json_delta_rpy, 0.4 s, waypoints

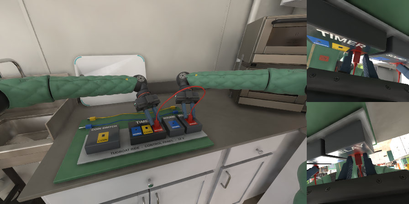R 540 -363 78, -73 25 -63, -33 -95 0, 27. L 554 -194 78, -77 -14 -62, 19 -98 0, 27. Camera 149 -37 387, 84 -31 -44, -34 -94 0

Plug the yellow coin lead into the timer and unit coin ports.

{"right": {"position": {"x": -1.9, "y": 0.7, "z": 1.9}, "rotation": {"roll": -0.1, "pitch": -0.3, "yaw": -0.1}}, "left": {"position": {"x": -2.0, "y": 0.9, "z": 1.9}, "rotation": {"roll": -0.1, "pitch": -0.4, "yaw": 0.0}}}
